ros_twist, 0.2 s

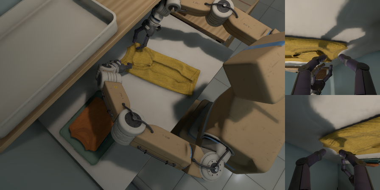R 635 -34 45, 29 60 -74, -91 42 0, 34, tips 0 -25 146, 0 25 147. L 613 100 43, 27 -62 -74, 92 40 0, 34, tips 0 26 146, 0 -25 147. Base. Camera 194 380 826, 27 -24 -93, -78 -63 -6

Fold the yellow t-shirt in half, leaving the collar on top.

right_twist: {linear: {x: -0.007, y: -0.003, z: -0.004}, angular: {x: 0.00, y: 0.00, z: 0.00}}
right_gripper: {position: 0.034}
right_thumb: {thumb_x: 0.000, thumb_y: 0.000, thumb_z: 0.000}
right_index: {index_x: 0.000, index_y: 0.000, index_z: 0.000}
left_twist: {linear: {x: -0.002, y: -0.003, z: 0.002}, angular: {x: 0.00, y: 0.00, z: 0.00}}
left_gripper: {position: 0.034}
left_thumb: {thumb_x: 0.000, thumb_y: 0.000, thumb_z: 0.000}
left_index: {index_x: 0.000, index_y: 0.000, index_z: 0.000}
cmd_vel: {linear: {x: 0.000, y: 0.000}, angular: {z: 0.00}}
